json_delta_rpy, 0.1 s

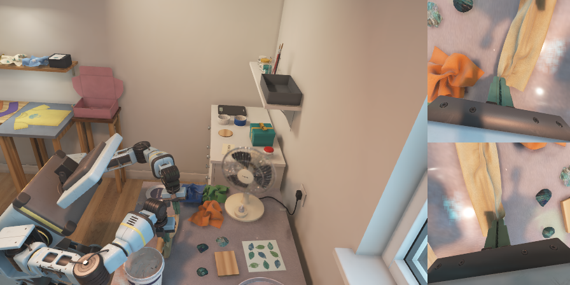R 613 -75 72, 17 14 -98, 98 0 18, 2. L 636 107 61, 18 -14 -97, -98 1 -18, 2. Base. Camera 786 -988 1129, 0 86 -52, 100 3 6

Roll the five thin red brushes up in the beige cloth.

{"right": {"position": {"x": -3.4, "y": -0.3, "z": 3.5}, "rotation": {"roll": 0.1, "pitch": -1.9, "yaw": 0.0}, "grip": 0.03}, "left": {"position": {"x": -4.8, "y": -0.1, "z": 5.5}, "rotation": {"roll": -0.1, "pitch": -2.1, "yaw": 0.0}, "grip": 0.03}}
